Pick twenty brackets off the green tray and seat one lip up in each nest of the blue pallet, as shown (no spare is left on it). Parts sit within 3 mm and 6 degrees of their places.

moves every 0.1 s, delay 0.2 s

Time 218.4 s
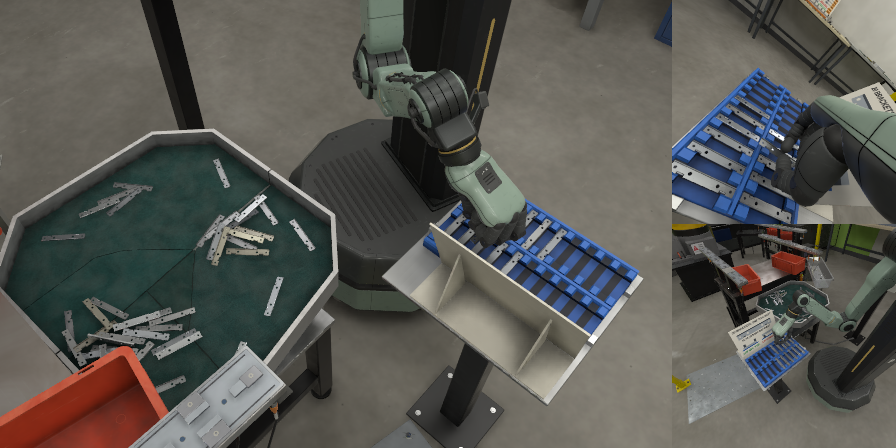C555 R562722399502600498571497430000t523543628i525567631m508553582r487550573e518712488

R519511473
R511514478499499499500
R505513483
R502508490
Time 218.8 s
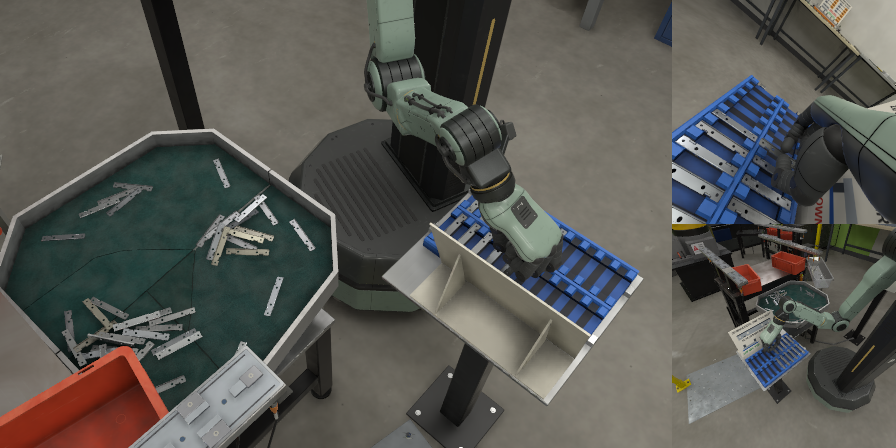C555 R570726388502600499575497433000t523543628i525567631m508553582r487550573e522709479

hold
hold
hold
R500504500
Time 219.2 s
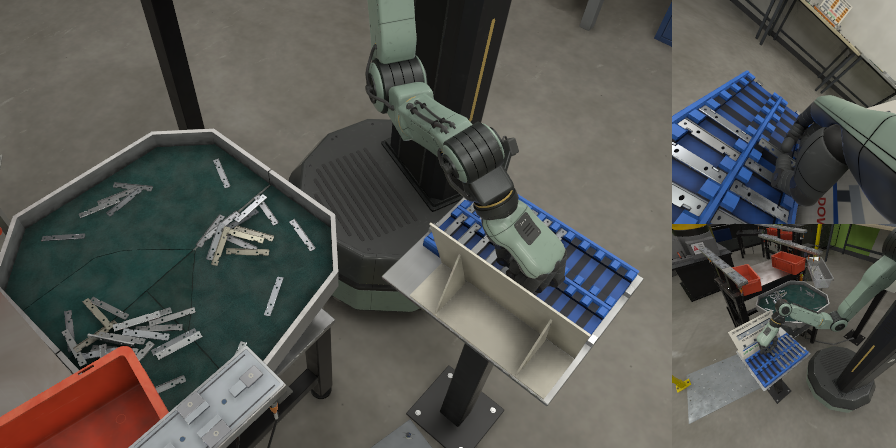C555 R571729384503600498575497434000t523543628i525567631m508553582r487550573e522708477

R500507501
R500508501
R500506500
R500504500
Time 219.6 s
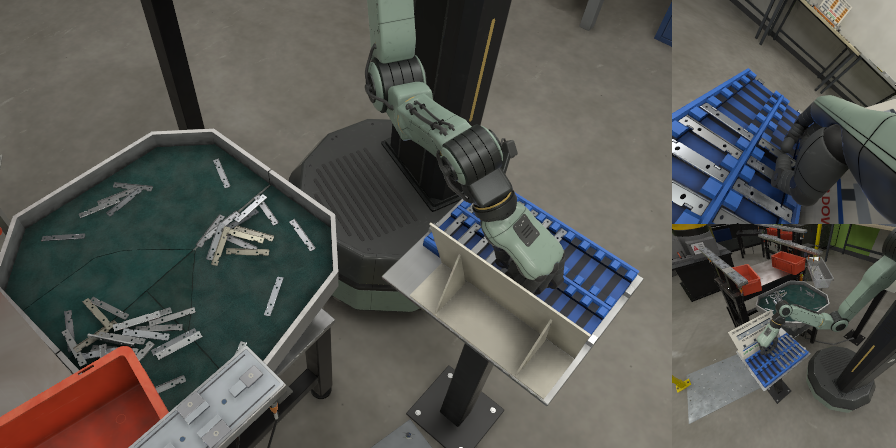C555 R571731384503600498575496434000t523543628i525567631m508553582r487550573e522708478

R500503500t500502499i500497498m500500499
Rt500501500i500499500
Rt500499500i500501500m500500501
R499501500m500500501
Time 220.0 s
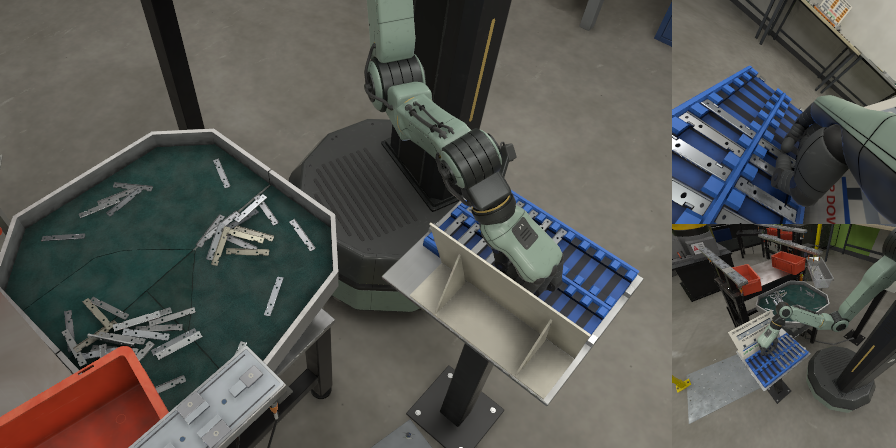C555 R571732384503600498575496434000t522542628i525567631m508553582r487550573e522708479

Rt500499500i500502500
R500501500t500498500
Rt500496500i500504500
Rt500495500
Rt500495501
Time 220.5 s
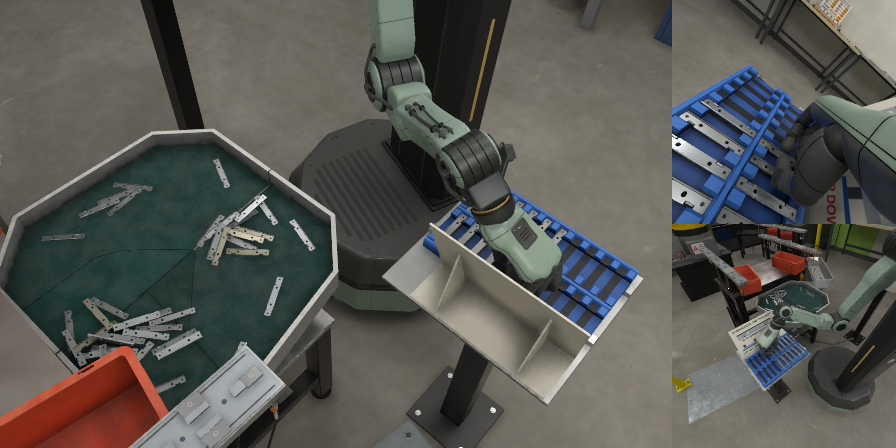C555 R571733384503600498575496434000t523542628i525569631m508553582r487550573e522708479

Rt500495501
hold
hold
Rt500497502
hold
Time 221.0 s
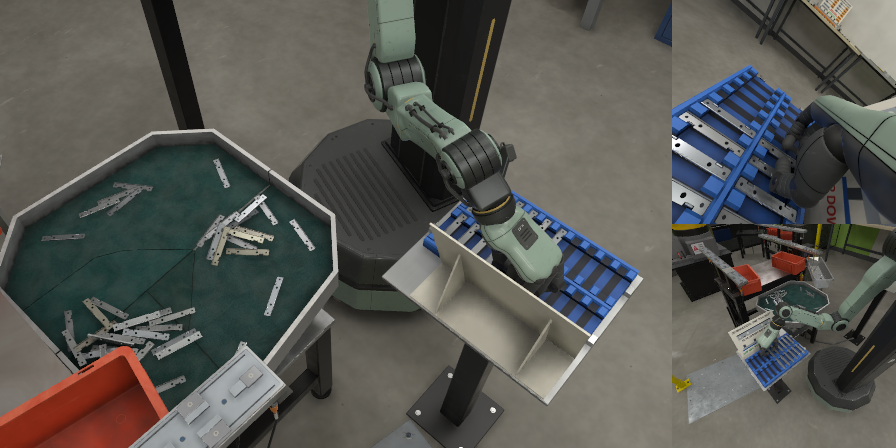C555 R571733384503600498575497434006t522537627i525572631m508553582r487550573e522708479

hold
R499496501
R499489502t500497502
R498482509501500501500t500499501i499502500m500500501r500500501
R495479518502500503500t500502500m500500504r500499504
R486482527502501502500t500504499m500500505r500499505
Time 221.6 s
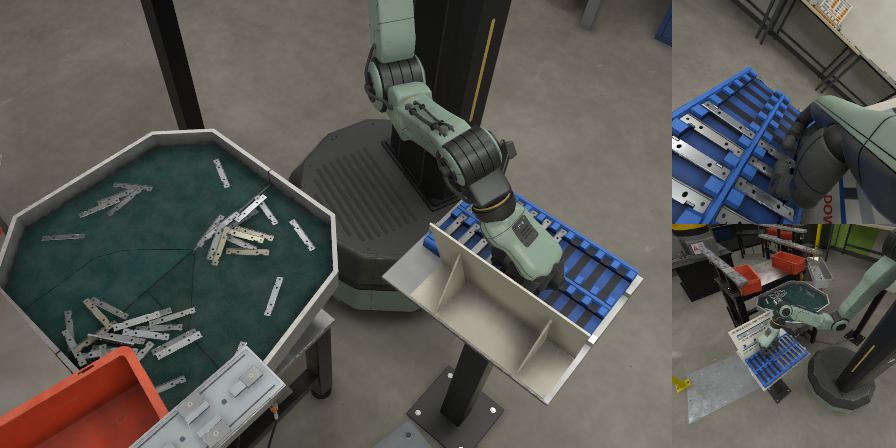C555 R571730385503600498575497434008t522535629i525572631m508553582r487550573e522708478

R476487533501503501500m500500505r500499505
R468494536501505500500
R464499537501505500500m500500502r500500502
R461501536501506501500
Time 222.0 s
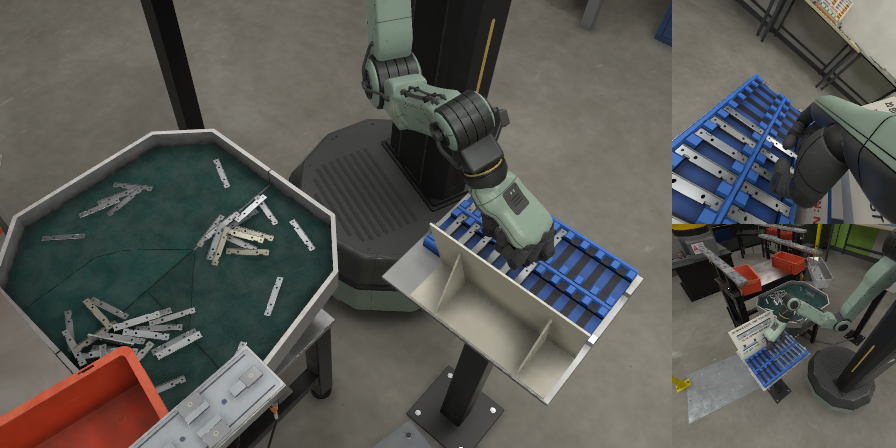C555 R565723396500600499573499432006t522538629i524574631m508552587r487549577e520710484

R459501533501507501500
R457501529501507500500
R455502526501507500500
R453502523501507501500
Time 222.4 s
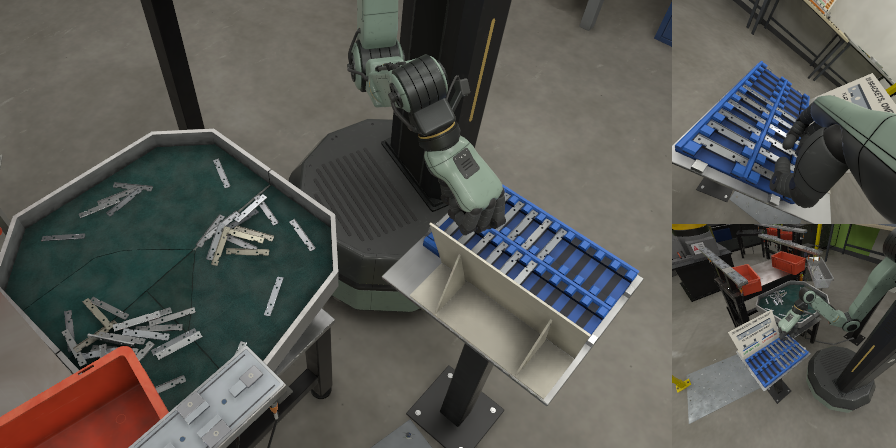C555 R545722413501600499565499424005t522539629i524574631m508552589r487549579e512715504

R452502520501507501500
R450503517501507501500
R449503515501508501500
R449502514501508501500
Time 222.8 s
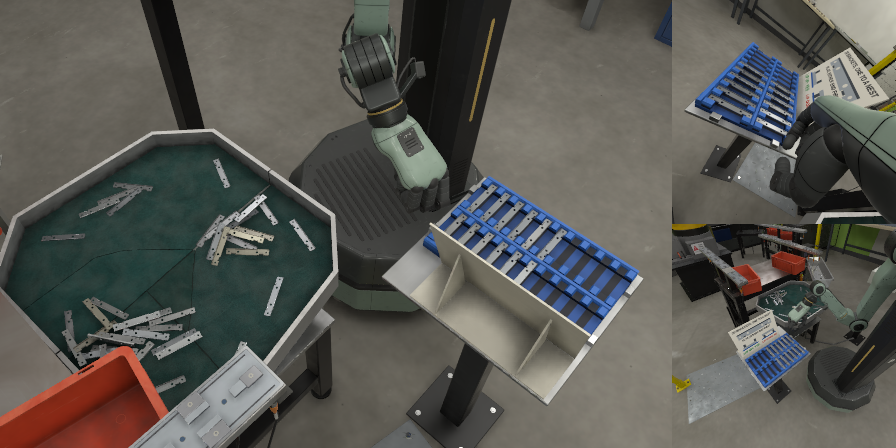C555 R524723422501600499557498418005t522539629i524574631m508552589r487549579e511716515

R449502513501508502500
R449503512501509502500
R449503511501509501500
R448503511501508501500
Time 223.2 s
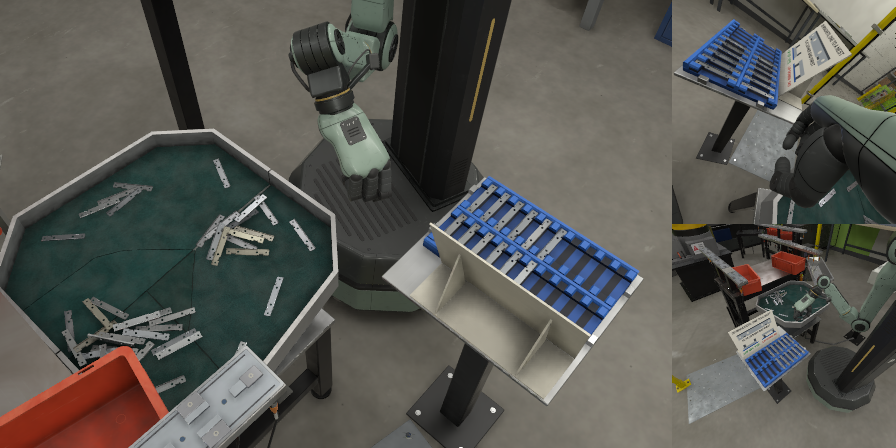C555 R504724427501600499548499412005t522539629i524574631m508552589r487549579e511716517

R448503511501508501500
R449503511501509501500
R448502511501509502500
R448503511501508502500
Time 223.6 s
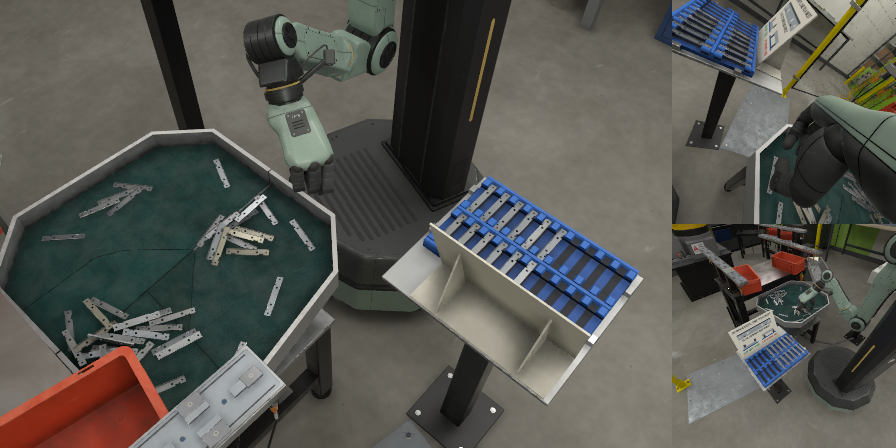C555 R479725432501600499534499406005t522539629i524574631m508552589r487549579e508716513

R448505511501508501500
R449506511500509501500
R449506511500509501500
R449507511501508501500
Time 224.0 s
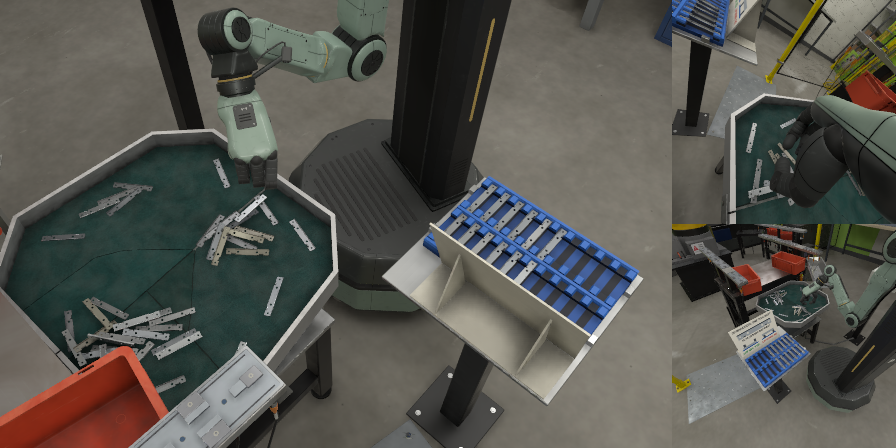C555 R456727437501600500522499402005t522539629i524574631m508552589r487549579e501715509

R449509511501508501500
R449510511501508502500
R449510511500508502500
R449510511500508501500
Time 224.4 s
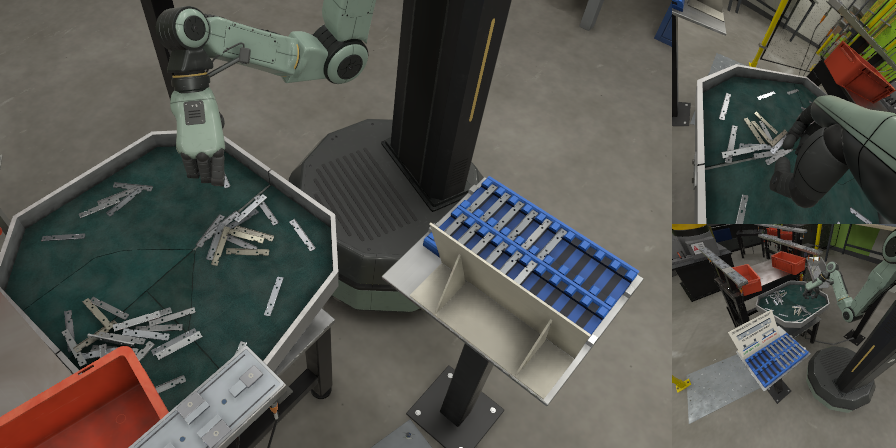C555 R436730441501600500511499401005t522539629i524574631m508552589r487549579e493714507

R449511511500507501500
R450511511500507501500
R450511511501507501500
R451510511501506501500
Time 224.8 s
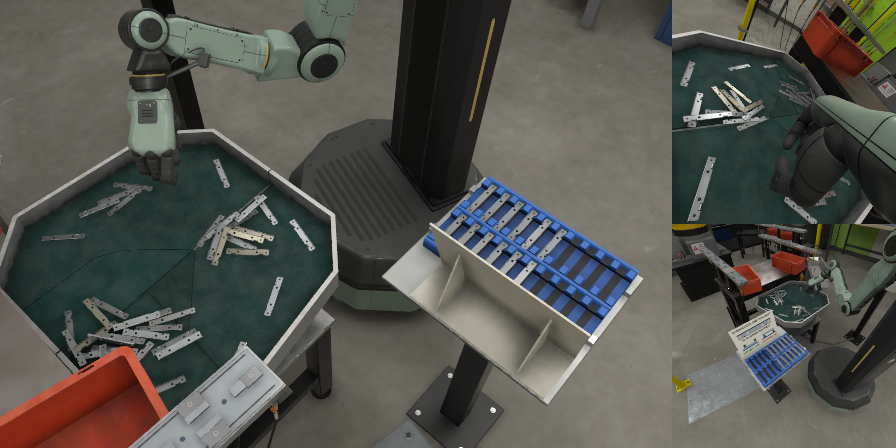C555 R414734446501600499500499400005t522539629i524574631m508552589r487549579e482711505

R454509510500505502500
R460508509500505502500
R466507508500504501500
R472506506
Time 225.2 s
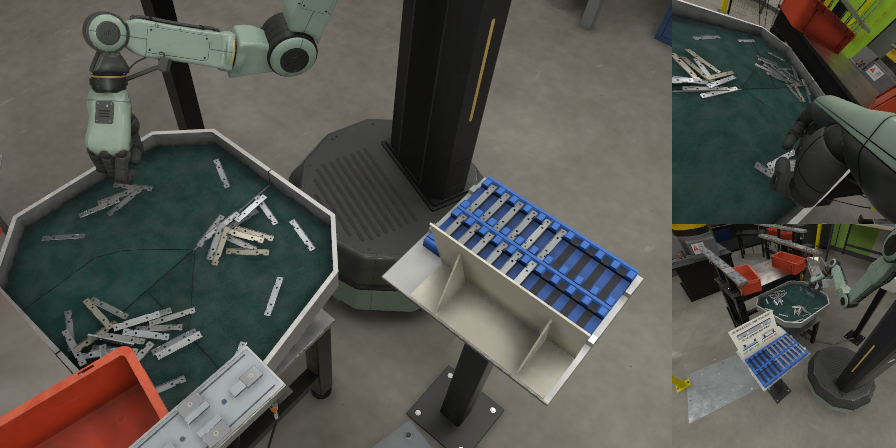C555 R393739450501600500491500400005t522539629i524574631m508552589r487549579e469706504

R478505505
R488502503
hold
hold
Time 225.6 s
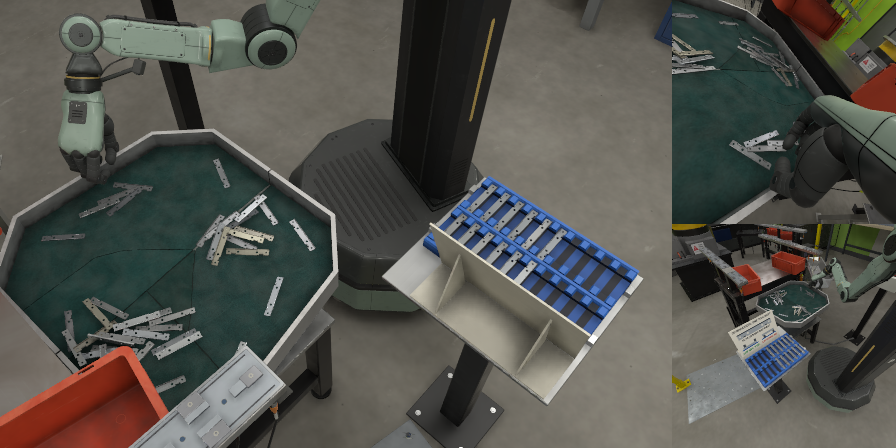C555 R379742453501600500488500401005t522539629i524574631m508552589r487549579e459701504

R500500500
R501501500
R512506498
R524511496499500501500
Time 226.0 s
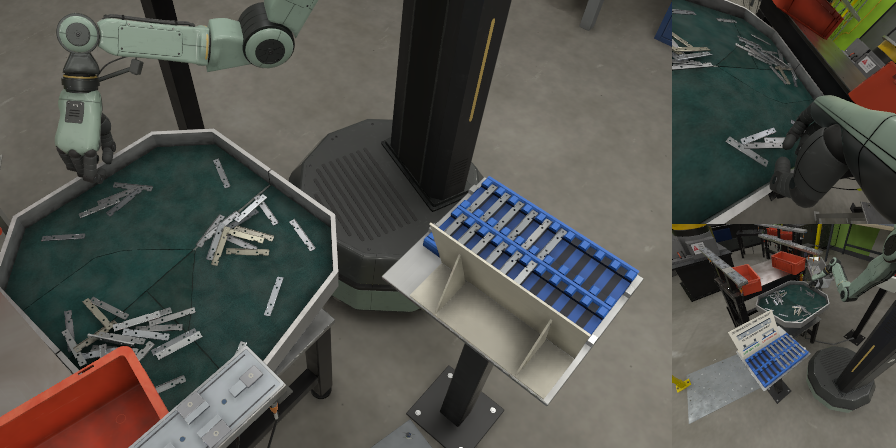C555 R379742453500600500488500401005t522539629i524574631m508552589r487549579e459701504

R531514495498500501500
R533515495498500500500
R527517496
R519518498499500500500
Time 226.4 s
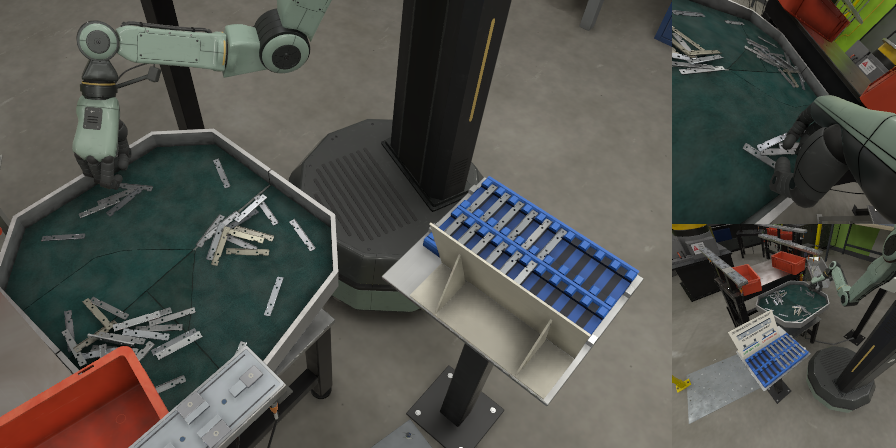C555 R390747451499600498488498401005t522539629i524574631m508552589r487549579e472708506

R510516499
R504513499
R501508500
hold
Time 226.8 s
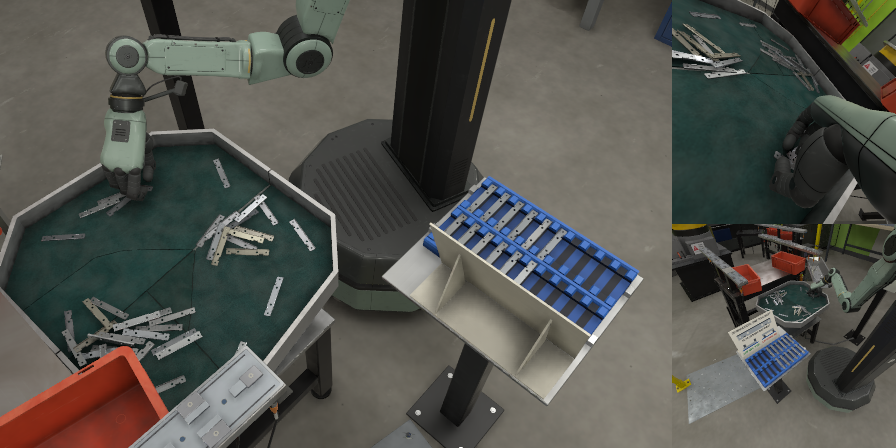C555 R397753450499600497488497401005t522539629i524574631m508552589r487549579e478710507

Ri500498500
Rt500504500i501495500
hold
Ri501496500
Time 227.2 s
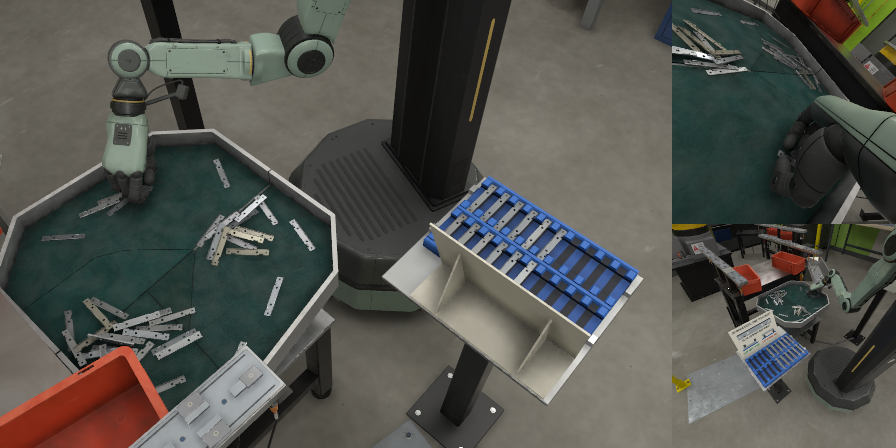C555 R397755450499600497488497401005t522539628i524573630m508552589r487549579e478710507

Rt500503500i500496500
Ri500496501
Rt500499500i499500500
Rt500501499i500498499m500500499r500500499
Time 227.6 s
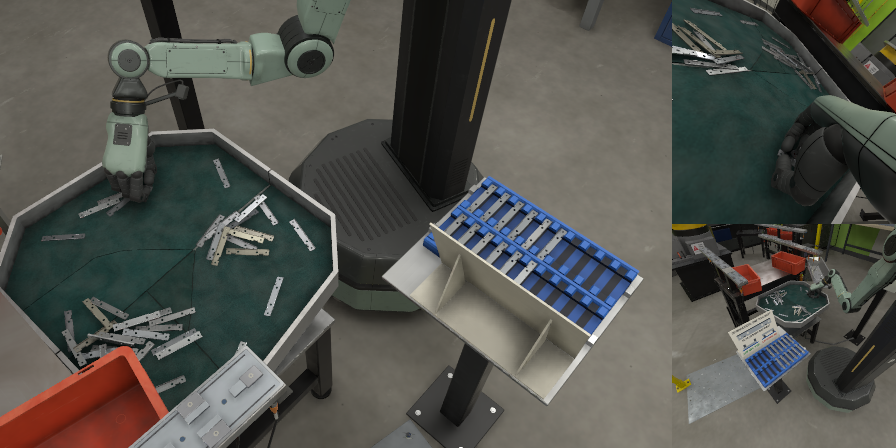C555 R397755450499600497488497401000t522542629i525568631m508552589r487549579e478710507

Rt501504497i501497497m500500496r500500496
Ri501496498
Rt501506498i501495498m500500496r500500496
R501499502m500500496r500500497
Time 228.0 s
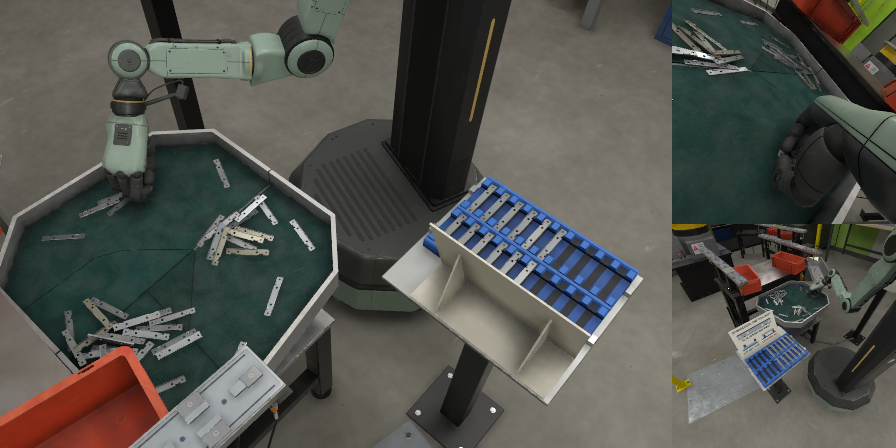C555 R397755450499600497488497401000t522542628i525568630m508553587r487549577e478710507

R503496503m500500496r500500497
R504494505i501494498m500500496r500500497
R504492506m500500496r500501497
R503489505
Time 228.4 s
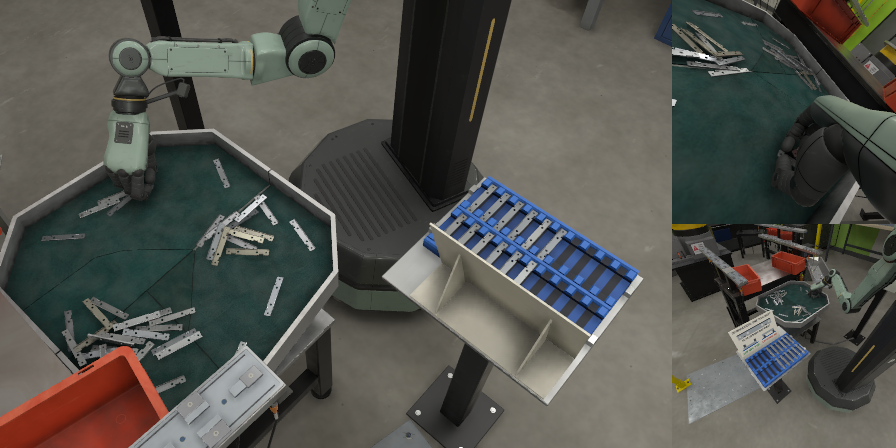C555 R398754451499600497488497401000t522542628i525568630m508553582r487549573e479710507

R502486503m500500497r500501497
R501486502
R501488501m500501498r500501498
hold
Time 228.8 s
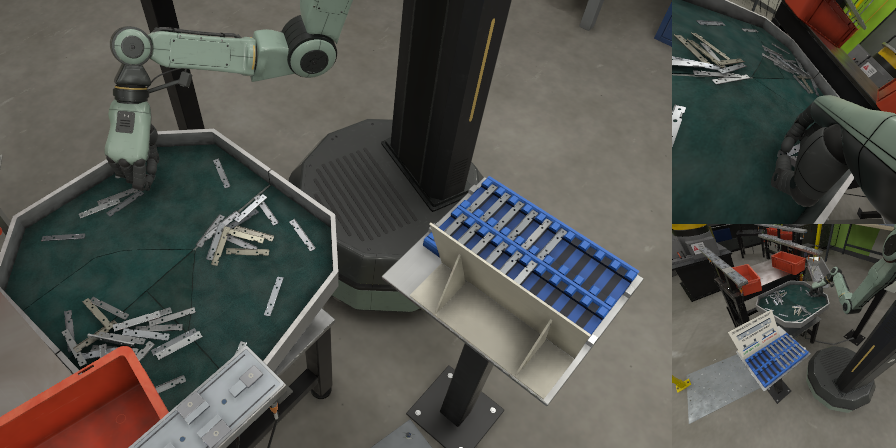C555 R399749453499600497488497401000t522542629i525568631m508553578r487550570e480711508

R500498500m500501499r500502499
hold
hold
R509498500
R518497500
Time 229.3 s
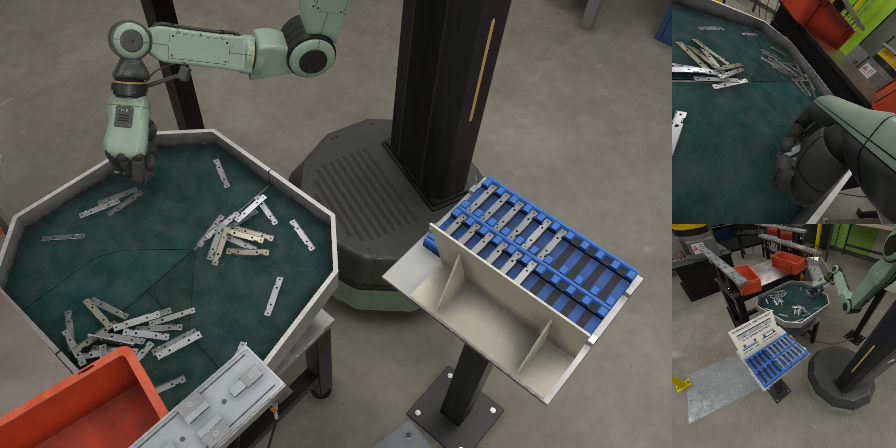C555 R400746453499600497488497401000t522542629i525568631m508554576r487552568e479711508

R522502501
R521508501
R518512501
R514513500
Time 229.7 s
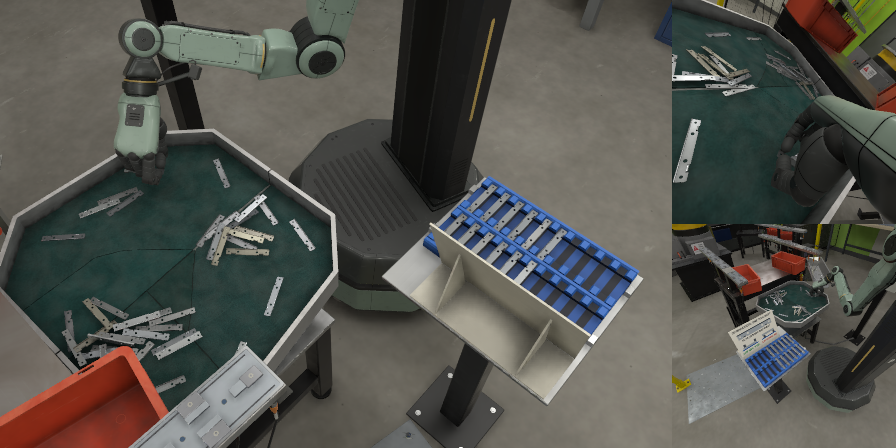C555 R406746454499600497488497401000t522542629i525568631m508554576r487552568e485712509

R508513500
R503514500
R500511500
R500507500t500504498i500496497
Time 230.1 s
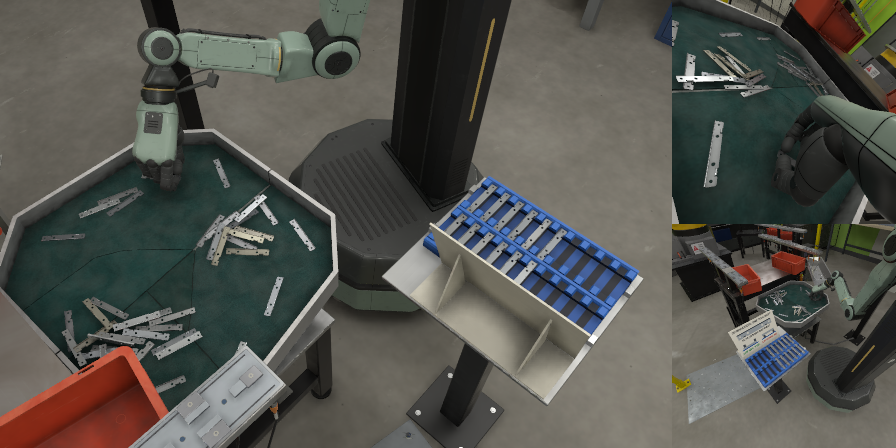C555 R412752454499600497488497401000t522542629i525568631m508554576r487552568e492714511

Rt500501499i500498499
Rt500499500i500501500
hold
Rt500499500i500502500
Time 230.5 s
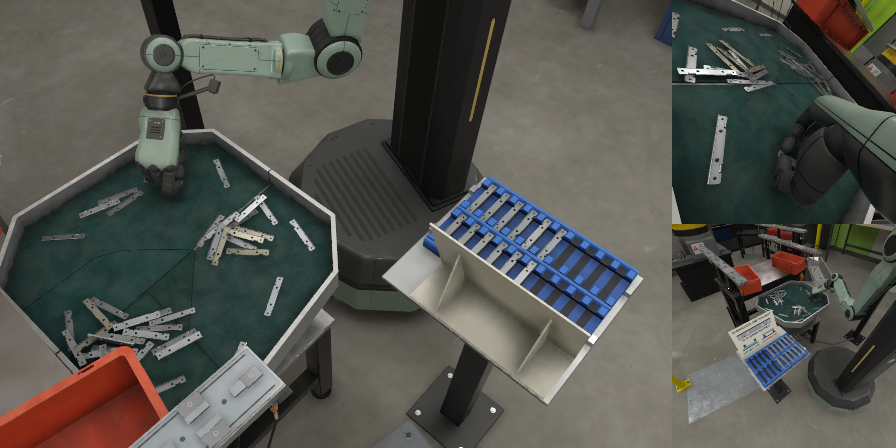C555 R412755454499600497488497401000t522542629i525568631m508554576r487552568e492714511

Rt500498500
Rt500496501i499504501
Rt500493501i499508501m500499504r500499503
Ri499508501m500498508r500499506
Rt500494500i499507500m500498509r500499506
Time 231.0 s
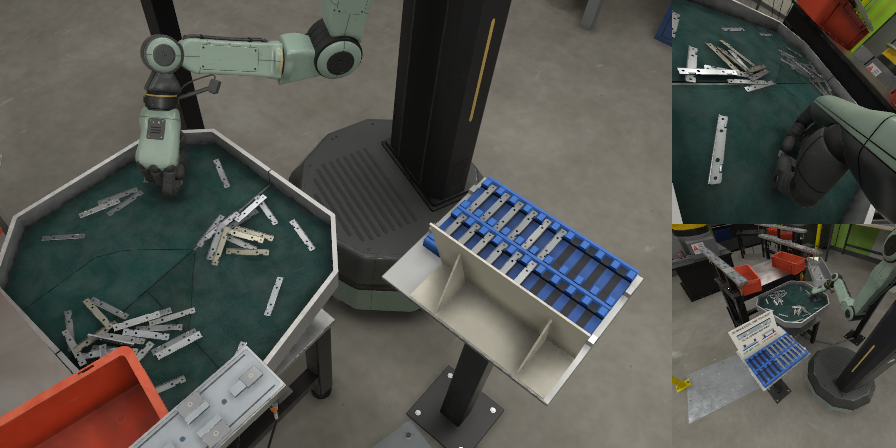C555 R412755454499600497488497401002t522540628i525570630m508554576r487552568e492714511

R498501500i499504500m500500507r500499507
R493501501t500499500i499501500m499501506r500498507
R488500502t500503499i500496499r500498504
R485501503t500506499i501494499m500500498r500499499
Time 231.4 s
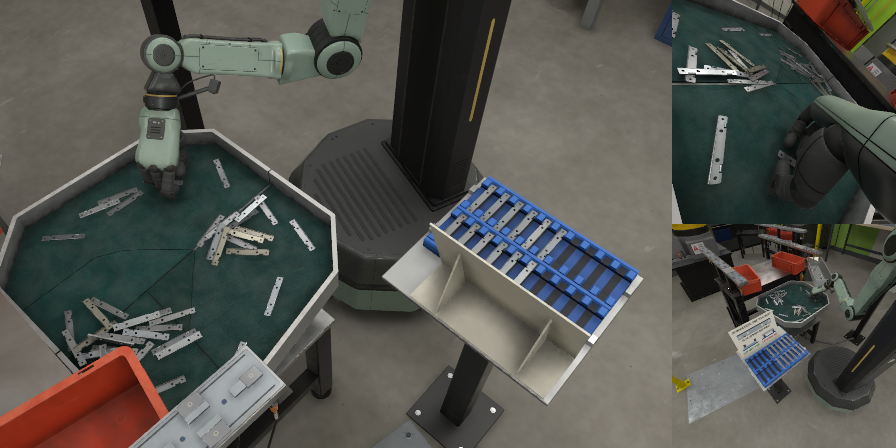C555 R412755454499600497488497401012t522534628i523578630m508552586r487550576e491714510

R486502503t501506498i501493498r500500496
R492501502m500500496
Rt500503499m500500496r500500497
Rt499497501i499504502m500499504r500500505
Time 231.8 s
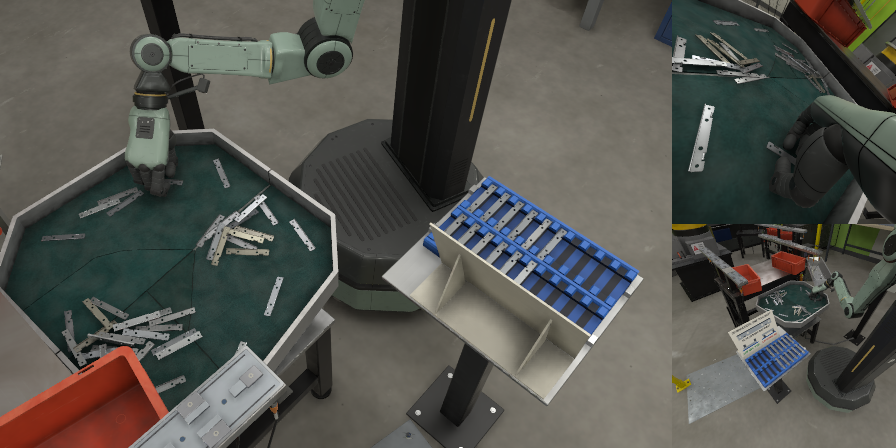C555 R406755455500600497488497401004t523539627i524572629m508552586r487549576e487713510

Rt499496502i499501502m500500506
Rt499500502i500498502r500500505
Rt500503502
Rt500504501i500496501
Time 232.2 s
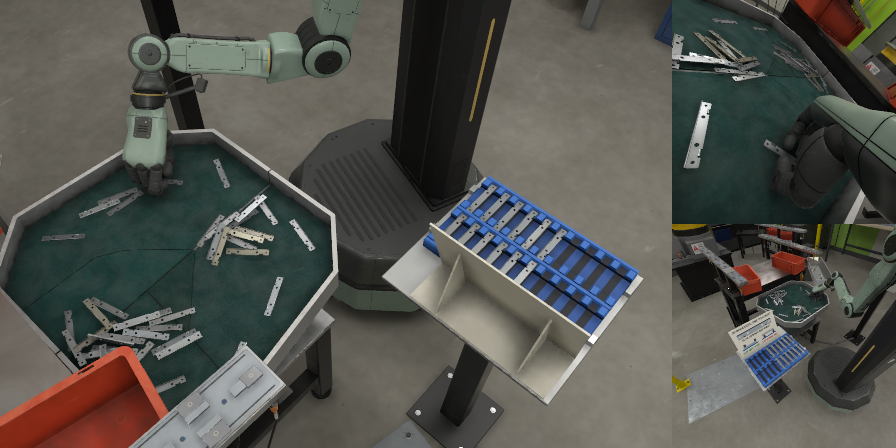C555 R406755455499600497488497401004t522539627i524572629m508551587r487549579e487713510

R500502500t500504501i500496501
Rt500504500i500496500
R500502500t500499500i500499500
Rt500502498i500498498m500500499r500500499
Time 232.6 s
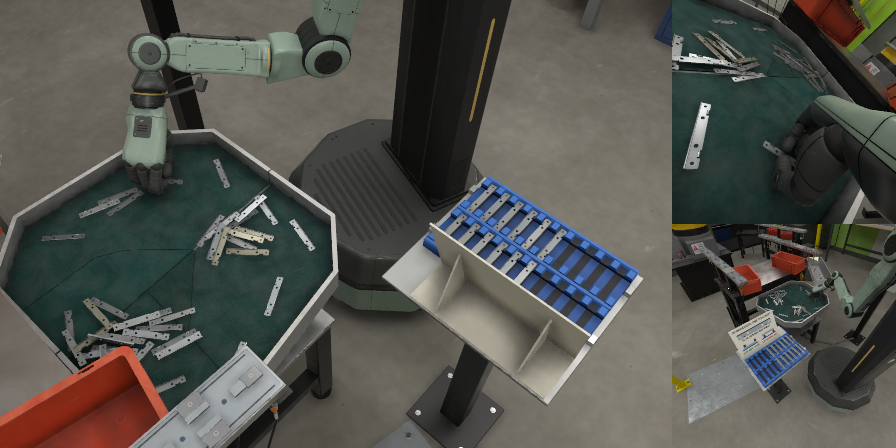C555 R406755455499600497488497401000t522542629i524568631m508552590r487549580e487713510

Rt501504497i501496497m500500496r500500496
Rt501506497i501495497
Ri501495498m500500496r500500496
R500498500m500500496r500500497
R500494500m500500496r500500497
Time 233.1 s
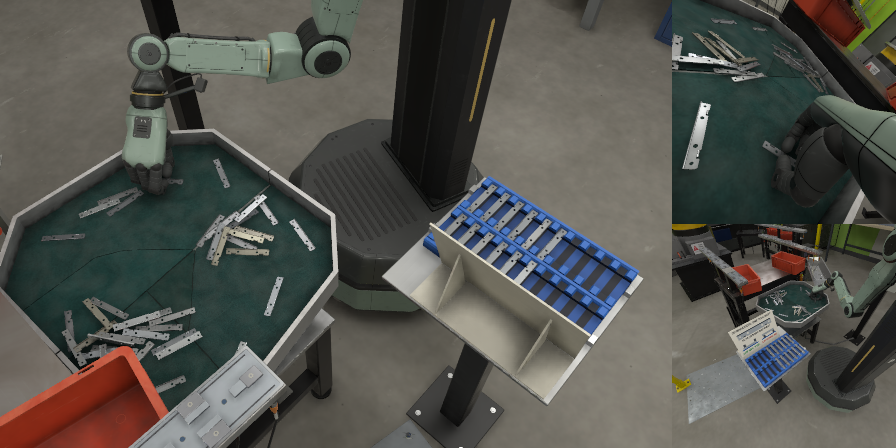C555 R406755455499600497488497401000t522542628i525568630m508552586r487549576e487713510

R500489500m500500496r500500497
R500486500m500500496r500501497
R500482500
R500479500m500500497r500501497
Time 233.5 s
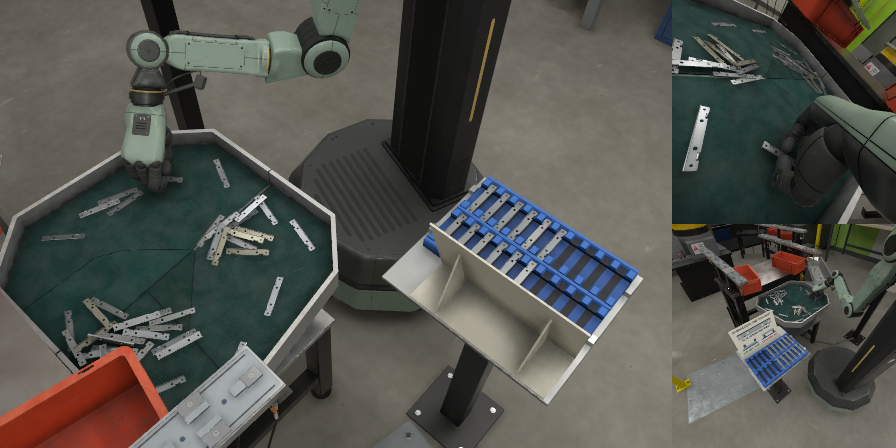C555 R406752455499600497488497401000t522542628i525568630m508552582r487549573e486713510

R500486500m500501497r500501497
hold
hold
Rm500501499r499501499
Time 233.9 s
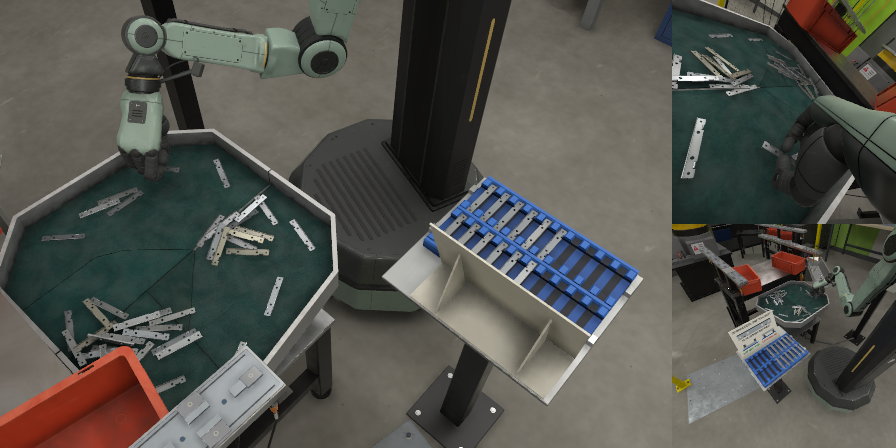C555 R406745455499600497488497401000t522542628i525568630m508553578r487550569e485712509

R502499499
R513495496
R526491492500499500500
R537488489500497500500
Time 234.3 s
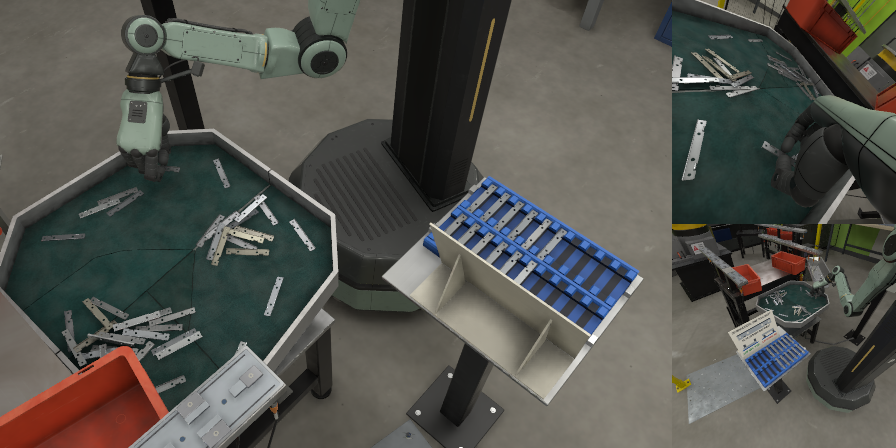C555 R407744455499600497488497401000t522542628i525568630m508554576r486551568e485712509

R543485487500495499500
R547484486500494499500
R549484486499493499500
R550484485499493499500
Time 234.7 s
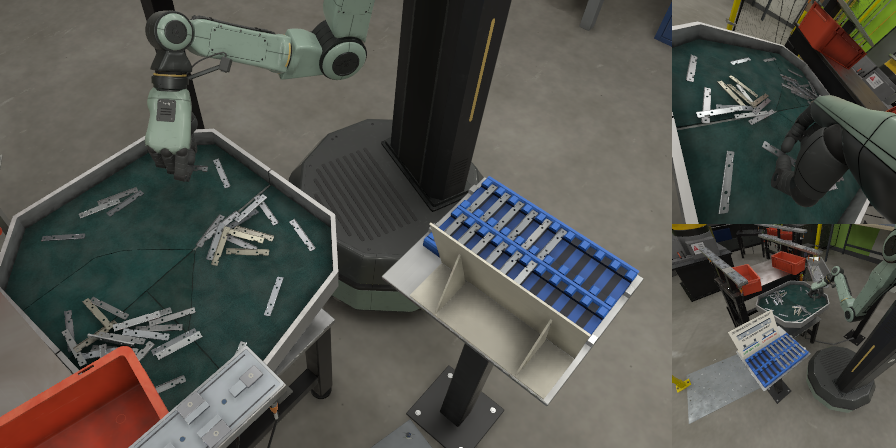C555 R427737449499600497494497400000t522542628i525568630m508554576r486551568e497715511

R549485485500493499500
R549486485500492499500
R550487485500492499500
R551489485500491498500
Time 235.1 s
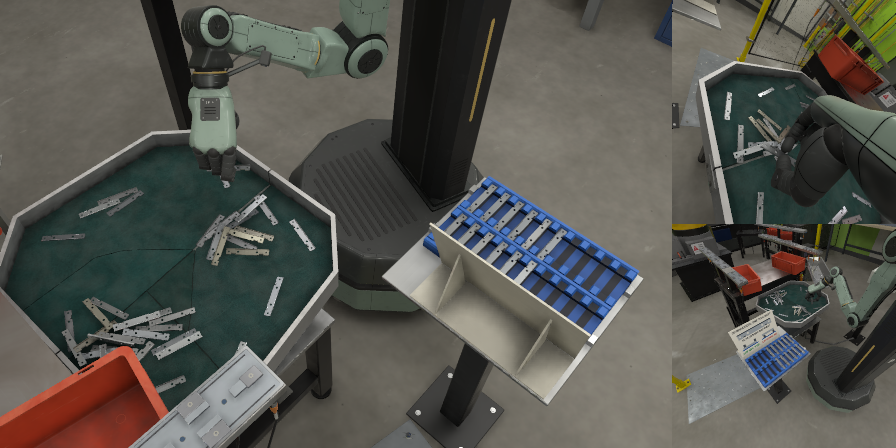C555 R446731444499600497504497400000t522542628i525568630m508554576r486551568e505716513

R551490484499491498500
R550492484499491499500
R551494484500491499500
R552495484499491498500
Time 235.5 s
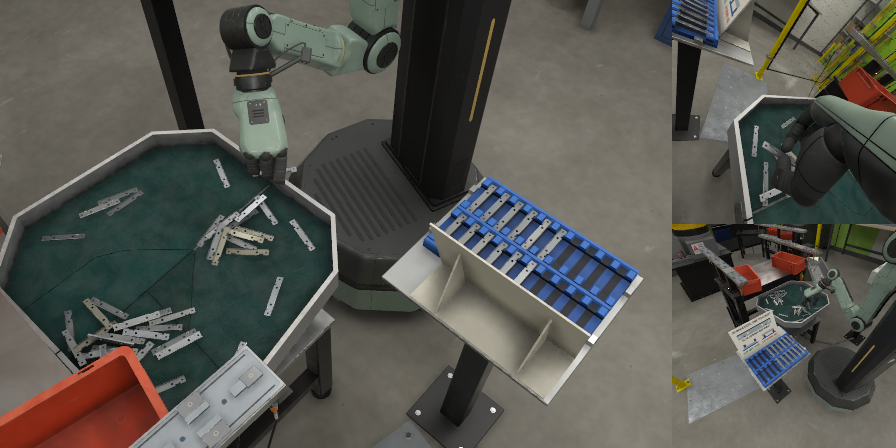C555 R469726437500600497517497401000t522542628i525568630m508554576r486551568e511716517

R552496484499491498500
R552497484500491499500
R552497483499491499500
R552498483499491498500
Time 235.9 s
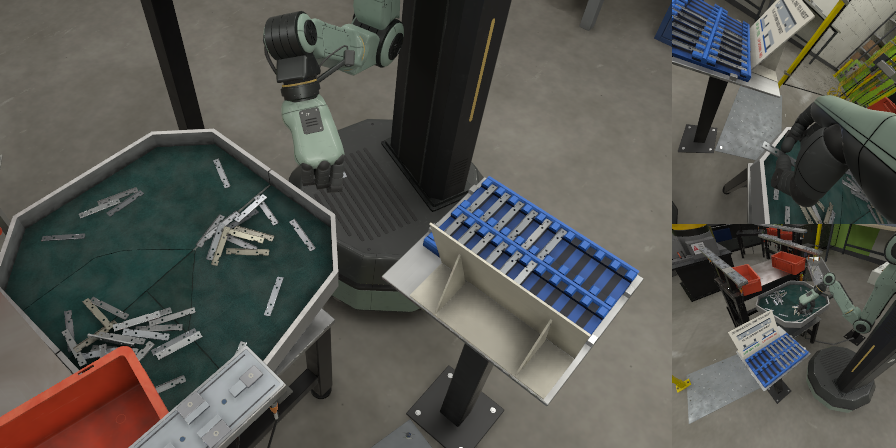C555 R495724430500600498532498405000t522542628i525568630m508554576r486551568e513716521

R552498484499491498500
R551498483499491499500
R551498482499491499500
R552498482500491498500
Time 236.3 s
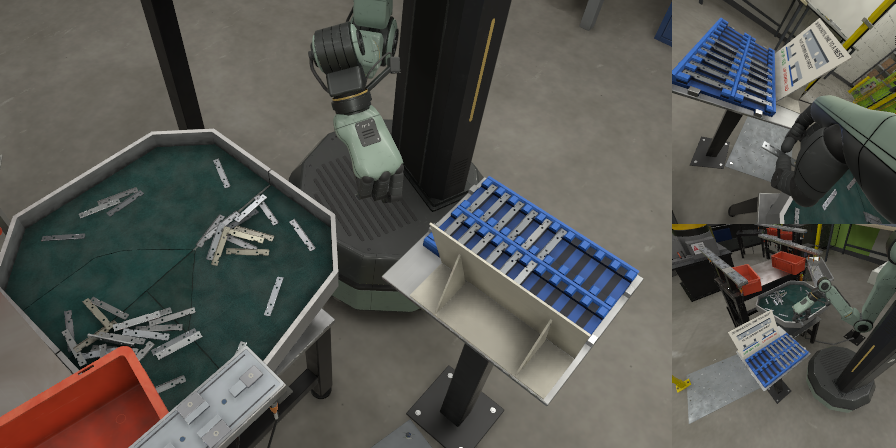C555 R516723424501600498543497410000t522542628i525568630m508554576r486551568e512716520

R552499482500491498500
R552499482499491498500
R552499482499492498500
R551499482500492499500
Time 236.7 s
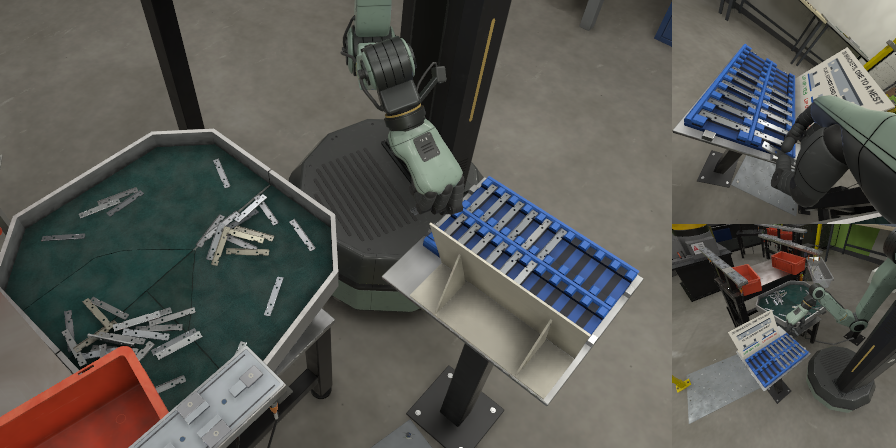C555 R539723416502600498555498416000t522542628i525568630m508554576r486551568e511716511

R551499481500492499500
R552500480499493499500
R552500481499493499500
R549500482500493498500
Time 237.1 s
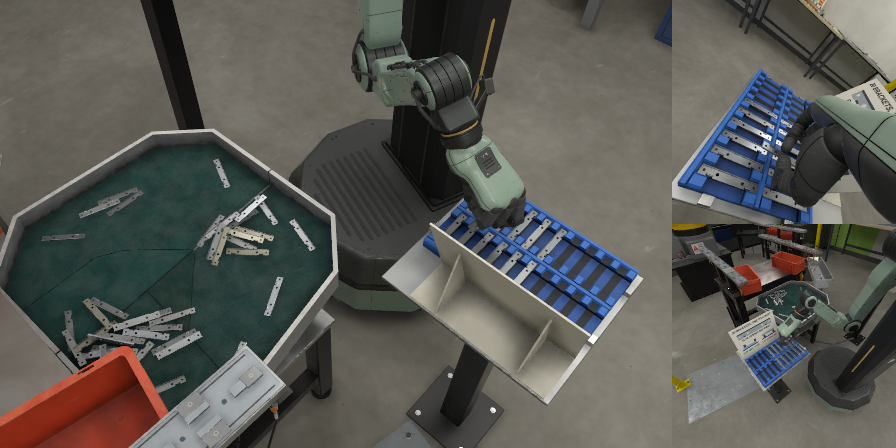C555 R562722409502600499564498423000t522542628i525568630m508554576r486551568e516714499

R547501482500494498500
R541505485499496499500
R534510487
R525513490
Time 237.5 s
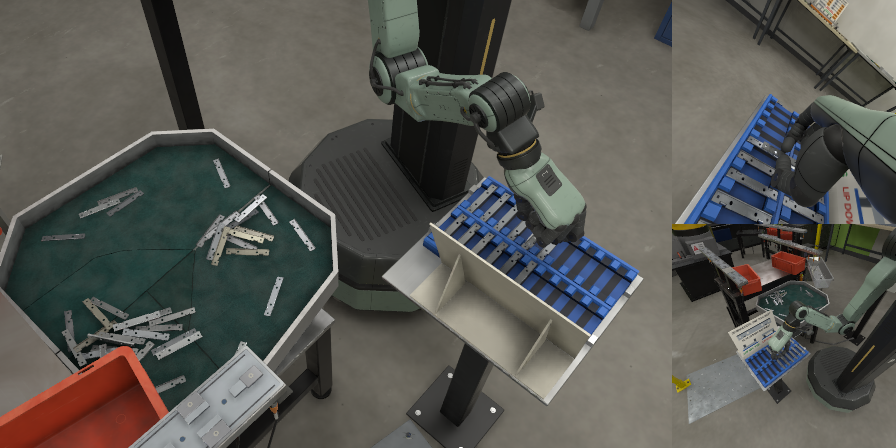C555 R583723402503600499571498430000t522542628i525568630m508554576r486551568e524711487

R516514494
R508509496
hold
hold
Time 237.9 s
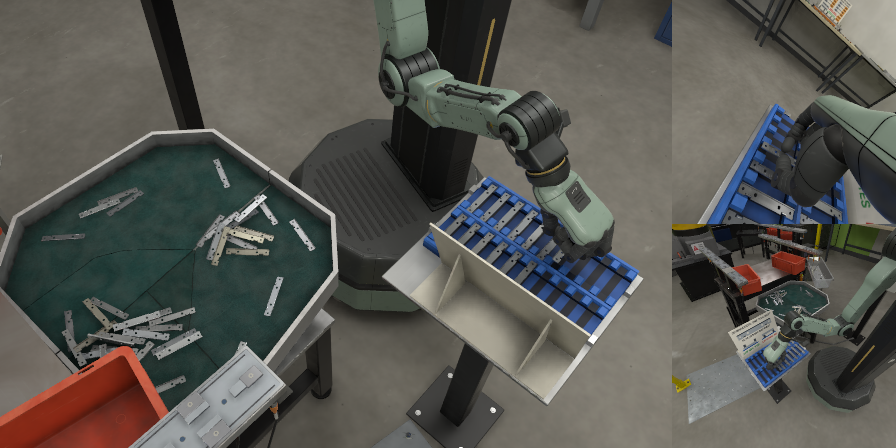C555 R593729398503600499572497430000t522542628i525568630m508554576r486551568e529709484

R500500500
R500501500
R500504500501501499500
R499507499
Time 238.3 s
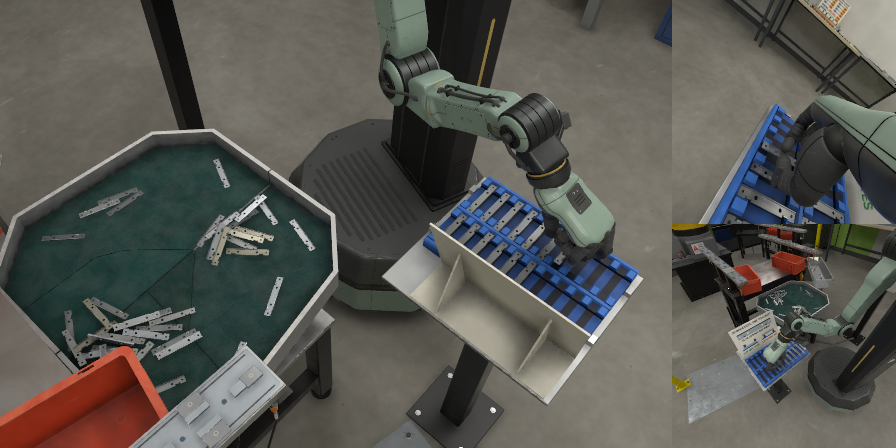C555 R593729398503600499572496430000t522542628i525568630m508554576r486551568e529709484

R499508499
R500507500
R500504500
R500503500t501504499
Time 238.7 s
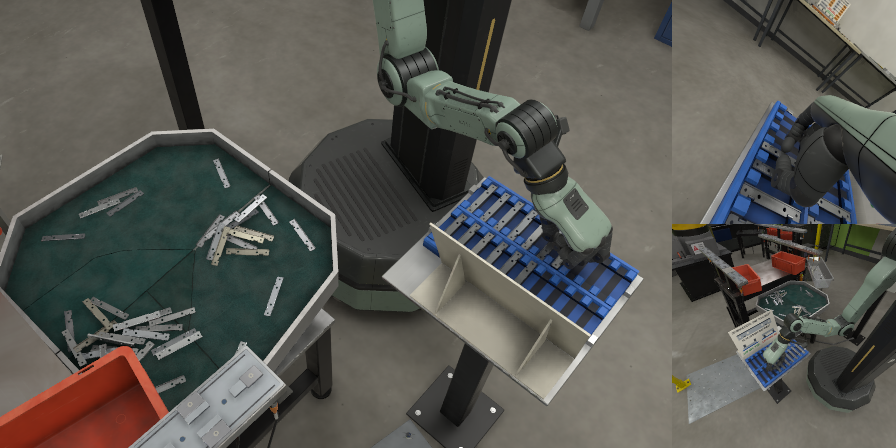C555 R593732398504600500571497430000t522542628i525568630m508554576r486551568e528710485

Rt500501499i500498499
Rt500499500i500501500
hold
Rt500499500i500502500
Rt500498500i500502500
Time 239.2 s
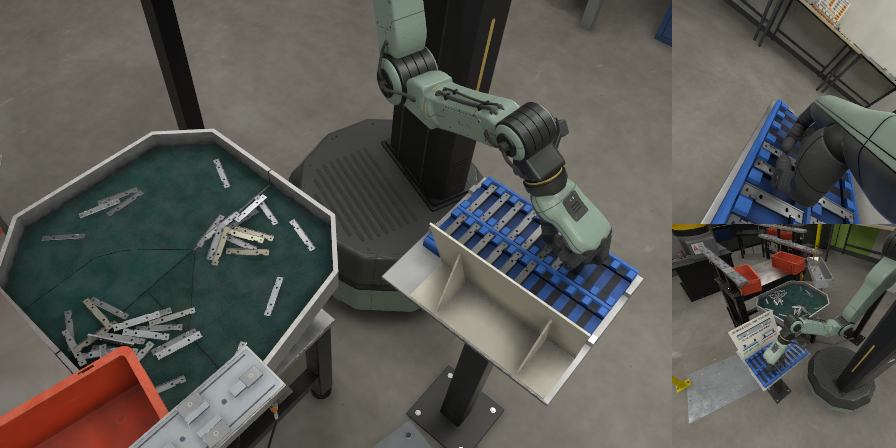C555 R593733398504600499571497430001t522542628i525568630m508554576r486551568e528710485

R500501500t500496501i500503500
Rt500495501
hold
Rt500496501
hold
